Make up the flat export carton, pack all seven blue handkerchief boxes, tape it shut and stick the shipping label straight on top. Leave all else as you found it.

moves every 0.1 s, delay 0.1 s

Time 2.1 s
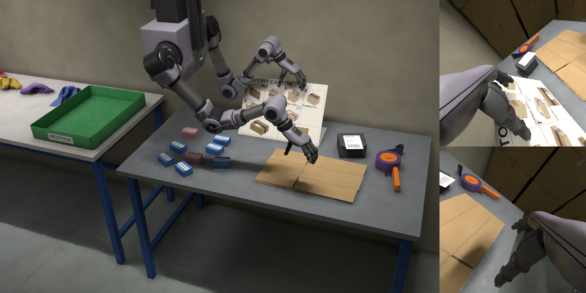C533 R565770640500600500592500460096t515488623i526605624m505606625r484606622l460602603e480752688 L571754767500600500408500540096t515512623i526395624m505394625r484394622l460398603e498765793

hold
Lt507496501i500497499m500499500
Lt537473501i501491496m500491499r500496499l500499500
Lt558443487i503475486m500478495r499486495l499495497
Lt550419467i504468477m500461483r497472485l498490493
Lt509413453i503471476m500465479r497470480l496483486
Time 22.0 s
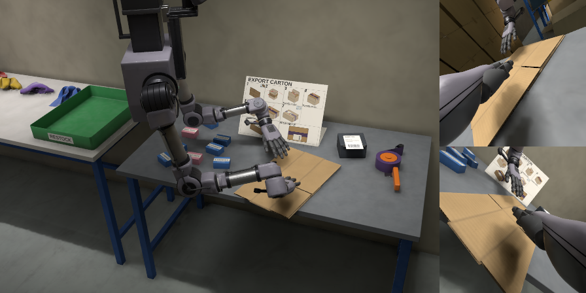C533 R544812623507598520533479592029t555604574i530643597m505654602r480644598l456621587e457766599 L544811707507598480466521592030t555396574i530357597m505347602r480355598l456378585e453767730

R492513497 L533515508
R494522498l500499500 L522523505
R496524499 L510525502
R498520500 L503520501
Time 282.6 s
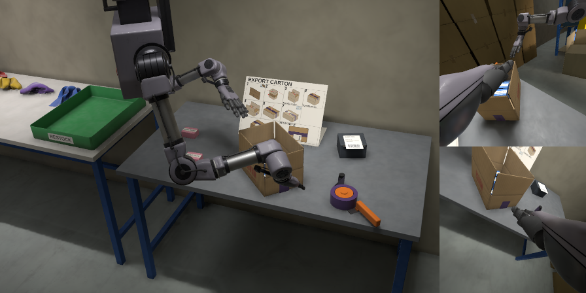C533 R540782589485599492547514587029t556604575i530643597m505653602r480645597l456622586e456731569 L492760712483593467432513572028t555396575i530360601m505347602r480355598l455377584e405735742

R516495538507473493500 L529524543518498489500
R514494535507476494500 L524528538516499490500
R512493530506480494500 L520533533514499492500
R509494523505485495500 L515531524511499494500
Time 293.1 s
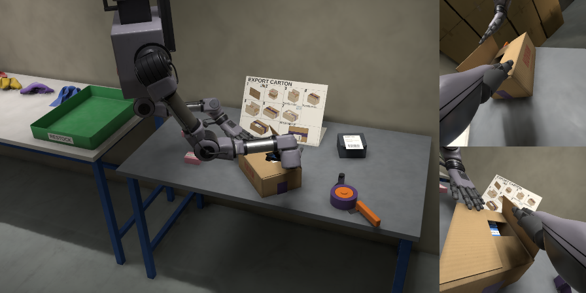C533 R547791652490591539529465589033t556604575i531650587m505654601r480644597l456622585e471734607 L500803709514599491423516561031t555396574i530356596m505344599r480355597l455377584e402738708

R475530491500500495500i499491511m500499502r500499501 Lm500513513r500503501
R478534492500500496500i499490513 Li499504504
R484536493499500497500i499489513r500501500 L495507501i499505506
R489533495499500498500i499489512 L495505501i499506506m500514514
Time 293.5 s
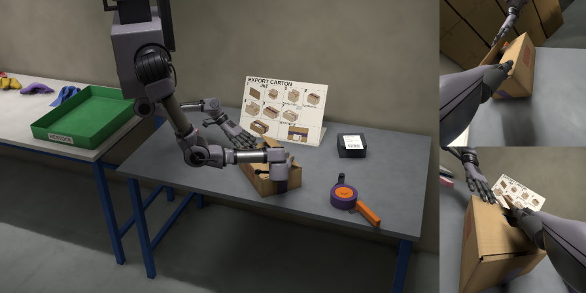C533 R540800649496591542527461588031t556604575i531647592m505653602r480643598l456622585e465736604 L500803709513599491422516561031t555396574i530356596m505344599r480356596l455377584e402738708

R495519498499500499500i499491510m500500499 L495496501i499504504m500514515r500502503
R500500499i499491509r500499500 L495484501i499505505m500515515r500501502
R505477502498500500500i499492507m500499501r500500499 L496468501i499504503r500501503
R510458504i499494506r500499501l500499501 L498454500i500499498m500511510r500500502
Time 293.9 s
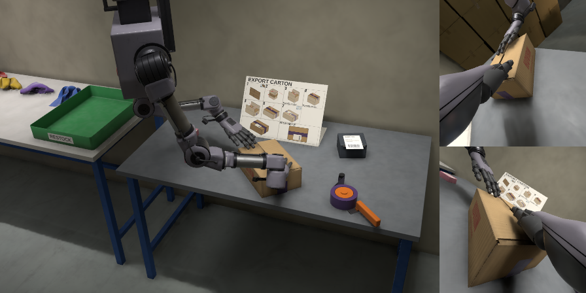C533 R540803649497591541526461588027t556604575i530638601m505653601r480645597l456622585e465736604 L499796709510599492422513561023t555396574i530361601m505354609r480358599l455377584e401738706

R514449504 L500448500i500496496m500509507
R513452504i500499502r500499501 L500451500m500504503r500498498
R508469503i500501500 L500469500i500498498m500494495
R503488502i501507494 Lm500489491r500498498
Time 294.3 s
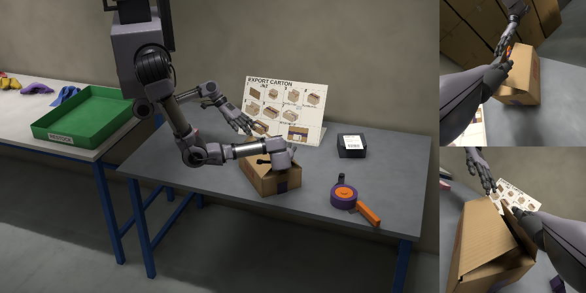C533 R545785651498591540526462589025t556604575i529636605m505653602r480644597l456622585e464737605 L499778709509599494422511561022t555396574i530357597m505360615r480356598l455377584e402738702

R500499500i501507493 L499498500m500490491
Lm500492492
Ri500501499 Lm500495494
Ri500502498
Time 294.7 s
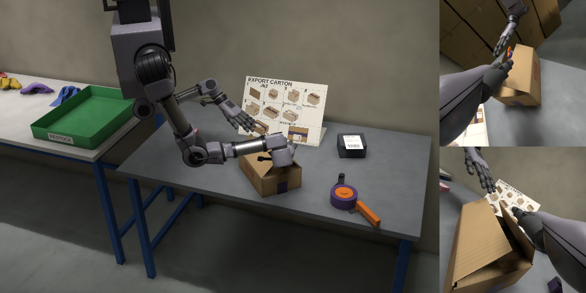C533 R545784651497591540526462589028t556604575i530641600m505653602r480644597l456622585e464737605 L499777709508599494422511562028t555396574i530357597m505349604r480355598l455377584e402738702

Ri500500499
R500501501i500500499
hold
Ri500503496
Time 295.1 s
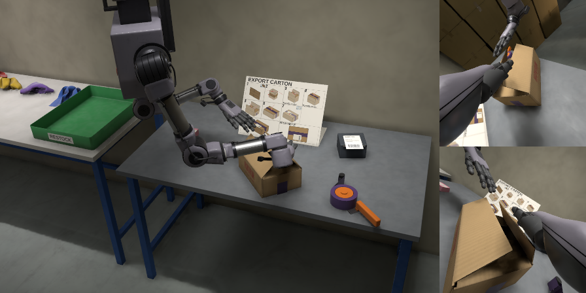C533 R545784651497591540526462589027t556604575i530640601m505653602r480644597l456622585e464737605 L499777709508599494422510562029t555396574i530357597m505347602r480356598l455377584e403738702

hold
hold
R502492501 L500493500
R504485502 L500486500
R505487501 L501488500
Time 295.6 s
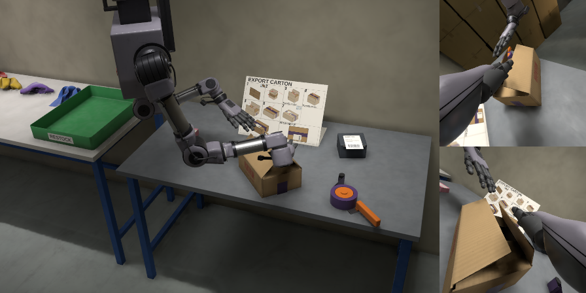C533 R545781651497591540526462589028t556604575i530640601m505653602r480644597l456622585e464736605 L499774709508599494422510562029t555396574i530357597m505347602r480356598l455377584e403738702

R502495501i500499500 L501495500
Ri500503496
hold
Ri501504495
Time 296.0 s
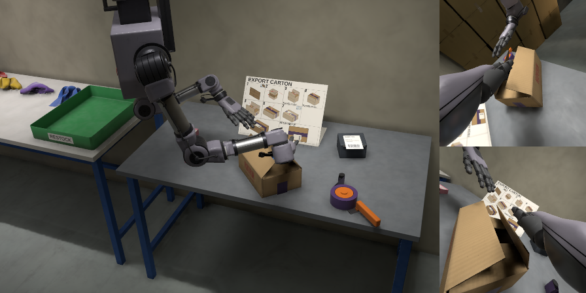C533 R546780652497591540526462589027t556604575i530639602m505653602r480644597l456622585e465736606 L499773709508599494422510562029t555396574i530357597m505347602r480356598l455377584e403738702

Rt513491504i500502498
Rt529459520i500499500m500498500r500499501l500501499
Rt517420537i499494503m500489504r501495503l500502498
Rt476393537i499492504m500484503r501494503
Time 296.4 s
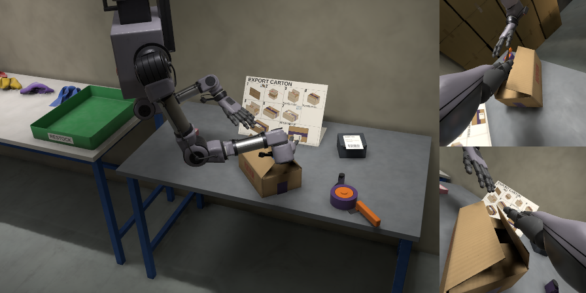C533 R546780652497591540526462589062t582566595i530638603m505648605r480642599l456623584e464736606 L499773709508599494422510562029t555396574i530357597m505347602r480356598l455377584e403738702

Rt434397514m500485501r501494501l500502498
Rt442436496i500498500r501494501l500502498
Rt468468487
Rt488488491
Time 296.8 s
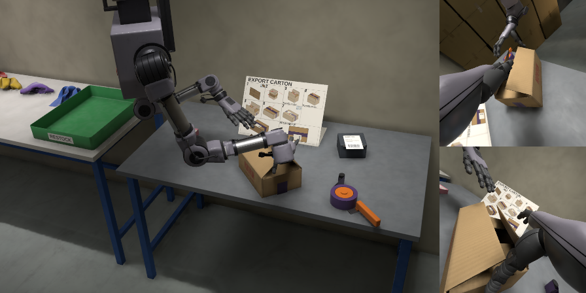C533 R546780652497591540526462589096t520466610i529632604m505633606r481634601l455625582e464736606 L499773709508599494422510562029t555396574i530357597m505347602r480356598l455377584e403738702

Rt495495497
R500500499500501500500t497499499
R502496493498503502500 L500498500
R505493485496507504500 L501496500
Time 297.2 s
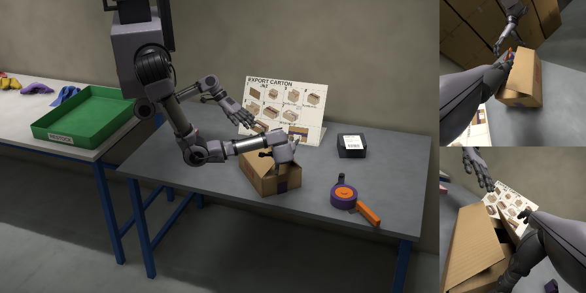C533 R546780651497591540526462588096t515463607i529632604m505633606r481633601l455625582e464736605 L499773709508599494422510562029t555396574i530357597m505347602r480356598l455377584e403738702

R510489471493512508500 L502492499
R512490460491517510500 L503489499
R514495453489521511500 L502488499
R514502449489523511500 L501487500
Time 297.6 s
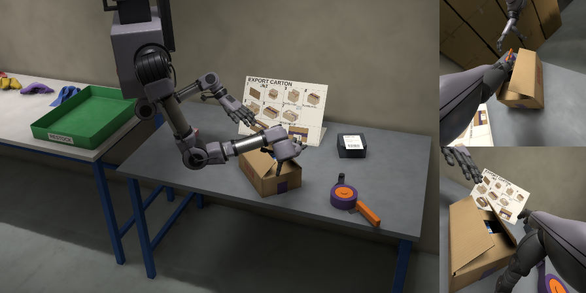C533 R551776636493595530550478583096t515462607i529632604m505633606r481633601l455625582e464736598 L500769709508599493422511562029t555396574i530357597m505347602r480356598l455377584e405738701

R514507446489524510500 L501487500
R514510444489524508500 L501486500
R514511445490523507500 L501487500500501500500
R513511446491522505500 L500487500
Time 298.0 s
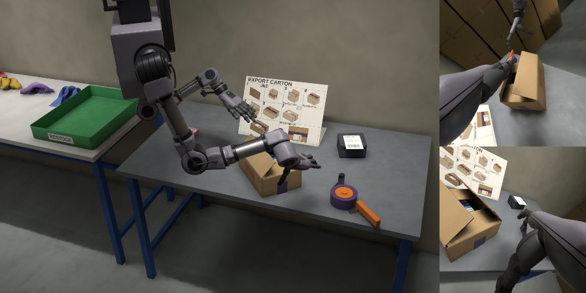C533 R556779616489597520575495566096t515462607i529632604m505633606r481633601l455625582e464735591 L500764709508599494422511562029t555396574i530357597m505347602r480356598l455377584e407738700

R513510445491523503500 L500487500
R512511444491523502500 L500487499
R511511444492523501500 L500488500
R512510445493521499500 L500488500
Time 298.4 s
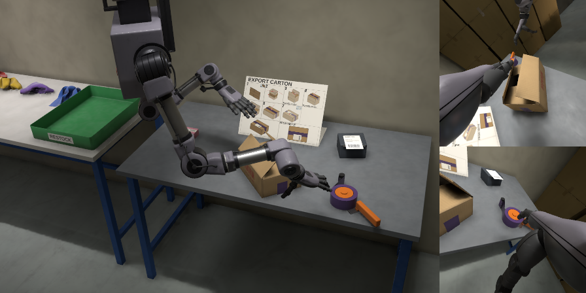C533 R562784593489599512592505539096t515462607i529632604m505633606r481633601l455625582e465733583 L500759708508599493422511562029t555396574i530357597m505347602r480356598l455377584e409738699

R511511444493521498500 L499487501
R510511445493520497500 L498488500
R510510447493520496500 L499488501
R509509451494518496500 L499489500
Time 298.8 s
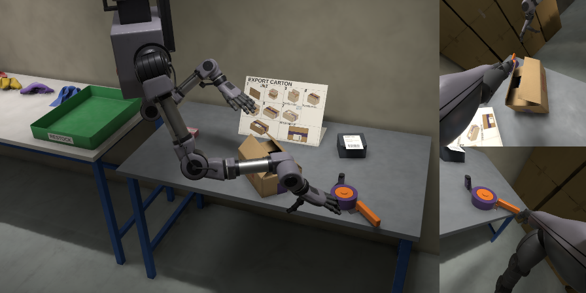C533 R567788571494600506599505510096t515462607i529632604m505633606r481633601l455625582e466731576 L500754709509599493422511562029t555396574i530357597m505347602r480356598l455377584e411739699

R507507463495513496500 L499492500500499500500
R504506475496509497500 L499495500
R501504487
L500499501
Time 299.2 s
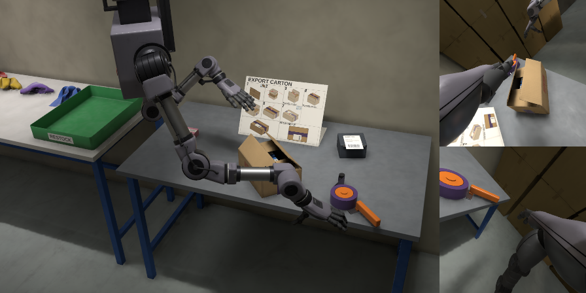C533 R570790556499600501600501492096t515462607i529632604m505633606r481633601l455625582e467729573 L499751709509599493422511561029t555396574i530357597m505347602r480356598l455377584e413739698

hold
hold
B501501501
B506506510
B516516527
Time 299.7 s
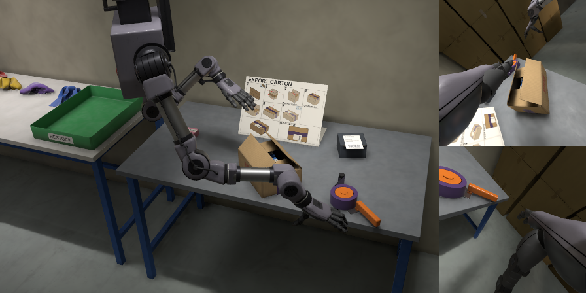C533 R570790556500600500600500492096t515462607i529632604m505633606r481633601l455625582e468729573 L499751709509599493422511561029t555396574i530357597m505347602r480356598l455377584e413739698

B526527546
B534535559
B536538563
B535536560
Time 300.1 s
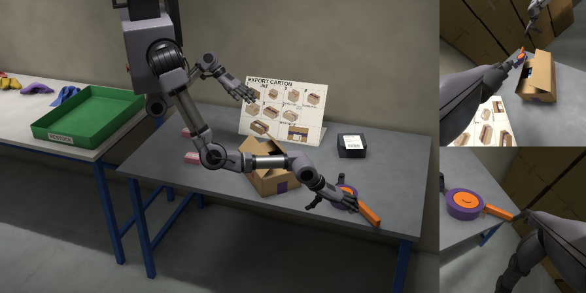C533 R588790585500600500600500504096t515462607i529632604m505633606r481633601l455625582e484729590 L501750728509599495415511552029t555396574i530357597m505347602r480356598l455377584e416739708

B529530549
B520520534
hold
hold
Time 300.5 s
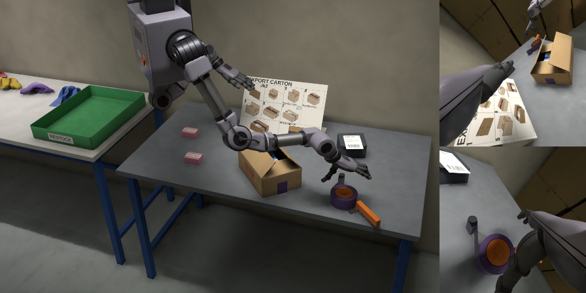C533 R607790625500600500598500518096t515462607i529632604m505633606r481633601l455625582e504729615 L500750755510599496409511540029t555396574i530357597m505347602r480356598l455377584e418739722

hold
hold
hold
hold
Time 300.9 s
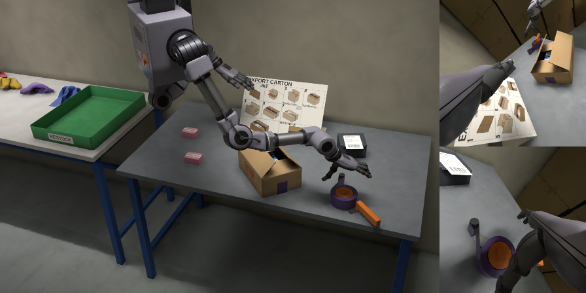C533 R607790625500600500598500518096t515462607i529632604m505633606r481633601l455625582e504729615 L499751754510599496409511539029t555396574i530357597m505347602r480356598l455377584e419739721

L500500499
hold
hold
hold
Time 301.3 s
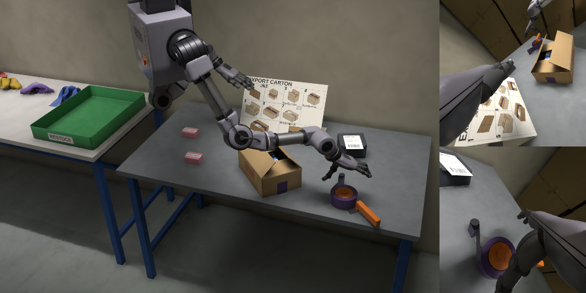C533 R607790625500600500598500518096t515462607i529632604m505633606r481633601l455625582e504729615 L499751754510599496409511539029t555396574i530357597m505347602r480356598l455377584e419739721

Rt500501500i500498502m500497502r500498502l501498503
Rt500505503i499495505m500494505r501494506l501495506
Rt500505503i499491508m500491508r501491508l501495506
R501499499t499505504i499495504m500495504r501495505l501496505
Rt499504505i499495504m500495504r501495504l501497503
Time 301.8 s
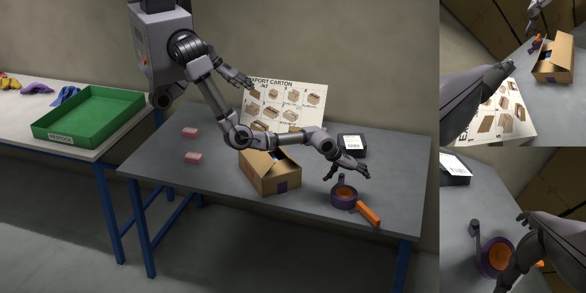C533 R607790625500600500598500518096t516467610i528626611m505626612r482626608l456620588e504729615 L499751754510599496409511539029t555396574i530357597m505347602r480356598l455377584e419739721

Rt499504504i500499500m500499500r500496503l501496504
Rt500511506i500494504m500496502
Rt500500501i500499502m500498502l500499501
Rt500503502i500499500m500500501l500500501
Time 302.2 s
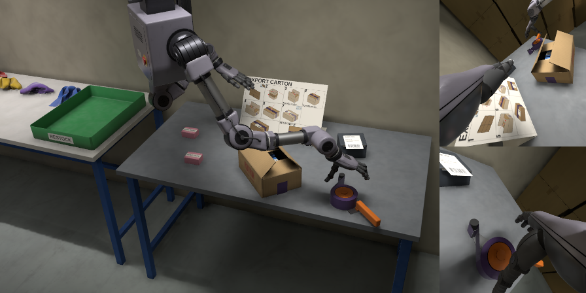C533 R607790625500600500598500518096t515475616i528621613m505623614r482622611l457616592e504729615 L499751754510599496409511539029t555396574i530357597m505347602r480356598l455377584e419739721

Rt500512506i500495502m500497501
Rt500498499i500499500m500500501
Rt500503501i500496503m500498501
Rt500508503i500494503m500497501
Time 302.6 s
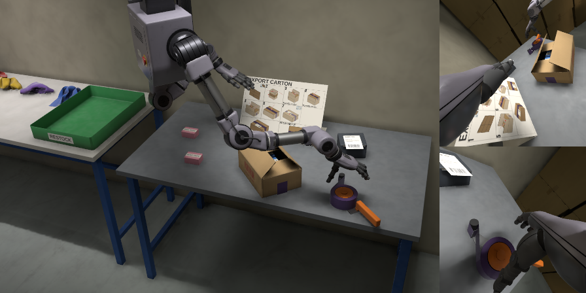C533 R607790625500600500598500518096t515479619i527619615m505621615r482622612l457616592e504729615 L499751754510599496409511539029t555396574i530357597m505347602r480356598l455377584e419739721

Rt500494497i500502500m500501500
hold
hold
R500507499
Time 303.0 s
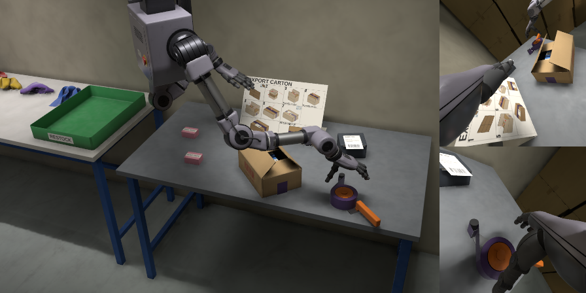C533 R607790625500600500598500518096t515474617i528620615m505622616r482622612l457616592e504729615 L499751754510599496409511539029t555396574i530357597m505347602r480356598l455377584e419739721

R500515499
R500525500
R500530501
R500532501
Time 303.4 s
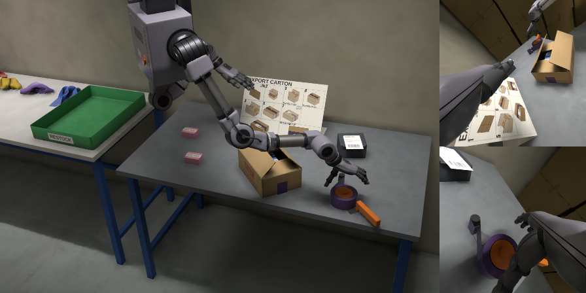C533 R608797625499600500598501518096t515472616i528621615m505622616r482622612l457616592e505729617 L499751754510599496409511539029t555396574i530357597m505347602r480356598l455377584e419739721

R500529500t500501501i500497502m500497502r500498501l500498502
R500523499t500505502i499494504m500494504r501495504l501496504
R500518500m500494504l501495504
R500509500t500503501i499494504m500494504r500496503l501495504
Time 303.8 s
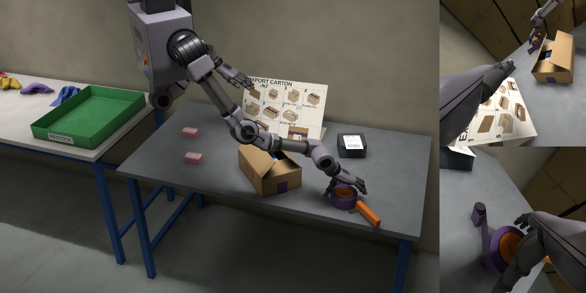C533 R608809625500600500598500518096t515476617i527616618m505617619r483618615l458612596e511727624 L499751754510599496409511539029t555396574i530357597m505347602r480356598l455377584e419739721

Rt500501500i499495503m500495503r501495503l501495503
R500500500i499495503m500495503r501495503l501495503
Rt500501499i499495503m500495503r501495503l501496503
Rt500503501i499495503m500495503r500496503l501496503
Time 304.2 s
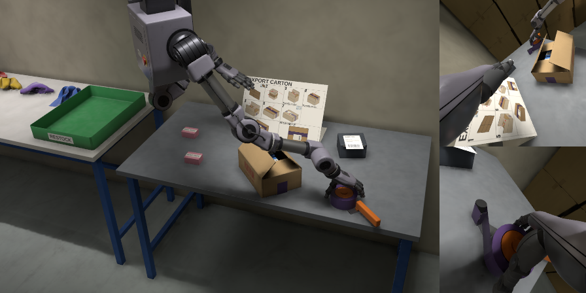C533 R607810625500600500598500518096t515477618i526610622m505612623r483613618l459607599e511727624 L499751754510599496409511539029t555396574i530357597m505347602r480356598l455377584e419739721

Rt500505502i500497501m500495502r500496503l501497503
Rt500505503i500499500m500494501r501495502l501496503
Rt500505503m500495501r501494501l501497502
Rt500502501m500495500r501494501l501496502
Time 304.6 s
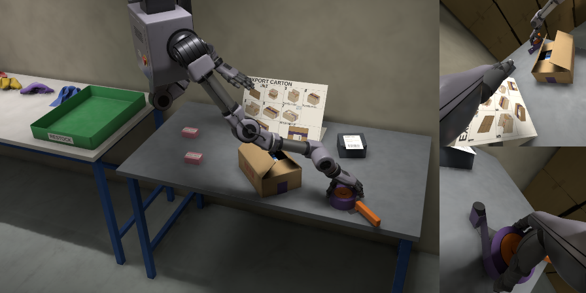C533 R608810625500600500598500518096t515482620i526607624m505605625r484607621l460603603e511727624 L500750754510599496409511539029t555396574i530357597m505347602r480356598l455377584e419739721

Rt500500499m500495500
Rt500501500i500501499m500501500r500495500
Rt500516505i499491503m500497501l501497502
Rt501532506i499484504m500493501
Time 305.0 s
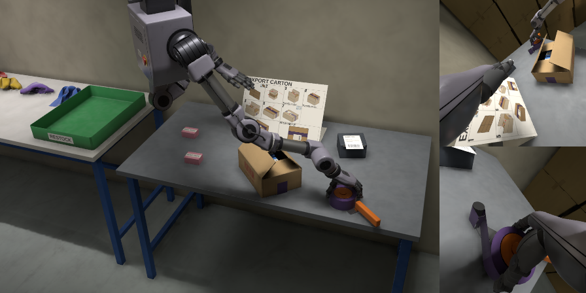C533 R608810625500600500598500518096t515481620i526606624m505603625r484600622l461599604e511727624 L500751754510599496409511539029t555396574i530357597m505347602r480356598l455377584e419739721

Rt501543505i499478505m500488501
Ri499480504
Ri499478504m500485500r501493501
Rt501538503i498476505m500486500
R500499500i498476505r500495501
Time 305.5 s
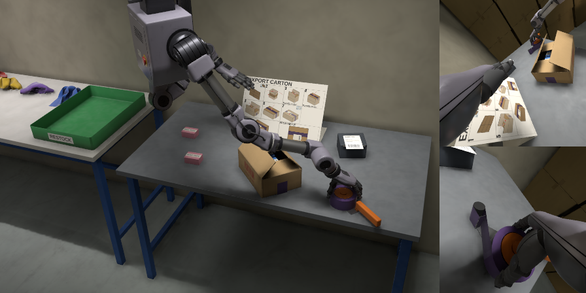C533 R608810625500600500598500518096t515486622i526606624m505603626r485599621l462596606e511727624 L499751754510599496409511539029t555396574i530357597m505347602r480356598l455377584e419739721

R500495500
R500486500500500499500
R501475500i498477505r500494501
R502467499
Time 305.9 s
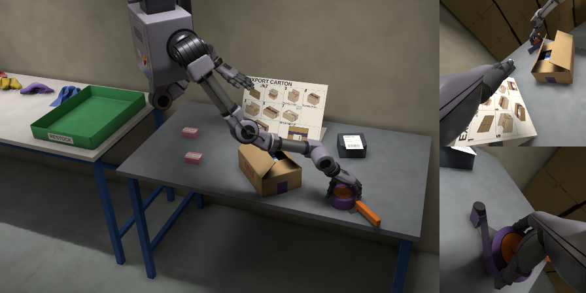C533 R607808625499600500598501518096t515485622i526607624m505603625r485599622l462596606e509728623 L499751754510599496409511539029t555396574i530357597m505347602r480356598l455377584e419739721

R502464499
R501470500
R501479500
R500490500
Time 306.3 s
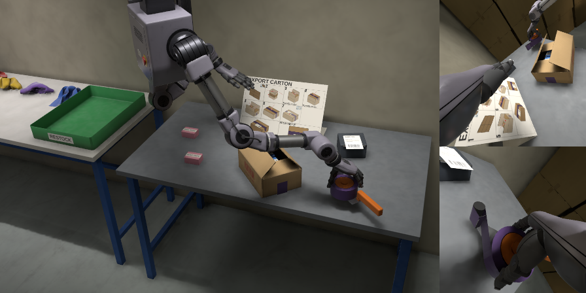C533 R607795625500600500598500518096t515485622i526607624m505603625r485599622l462596606e505729617 L499750754510599496409511539029t555396574i530357597m505347602r480356598l455377584e419739721

hold
hold
hold
Rt502539503i498477505r500495501
